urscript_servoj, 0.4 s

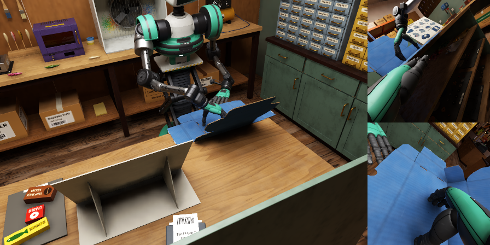R joints 57 16 -38 65 69 -78 -56, 587 -53 816, 1 1 -100, 17 99 2, 83, tips 15 -4 124, 21 96 126, 4 94 125, -13 97 122, -28 97 106. L joints -24 13 -5 118 67 -38 -67, 366 90 717, 36 -35 -86, -61 61 -50, 30, tips 56 -104 74, 27 -144 97, 4 -153 102, -18 -145 97, -40 -124 84. Torso joints 229. Base. Camera 1532 -553 1584, -77 28 -58, 38 92 -6
servoj([0.9922, 0.2793, -0.6601, 1.1344, 1.2006, -1.3542, -0.9803]) # right
rq_move(34) # right
set_thumb([0.015, -0.004, 0.124]) # right
set_index([0.021, 0.096, 0.126]) # right
set_middle([0.004, 0.094, 0.125]) # right
set_ring([-0.013, 0.097, 0.122]) # right
set_little([-0.028, 0.097, 0.106]) # right
servoj([-0.4128, 0.2353, -0.0808, 2.0648, 1.1673, -0.6605, -1.1659]) # left
rq_move(176) # left
set_thumb([0.056, -0.104, 0.074]) # left
set_index([0.027, -0.144, 0.097]) # left
set_middle([0.004, -0.153, 0.102]) # left
set_ring([-0.018, -0.145, 0.097]) # left
set_little([-0.040, -0.124, 0.084]) # left
set_torso([0.229])
set_base([0.000, 0.000, 0.0000])

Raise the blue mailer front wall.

servoj([0.9911, 0.2692, -0.6709, 1.0924, 1.1931, -1.3496, -0.9975]) # right
rq_move(75) # right
set_thumb([0.015, 0.004, 0.125]) # right
set_index([0.021, 0.092, 0.126]) # right
servoj([-0.3101, 0.2242, -0.1352, 2.1435, 0.9119, -0.7440, -0.8757]) # left
rq_move(177) # left
set_base([0.000, 0.000, 0.0002])
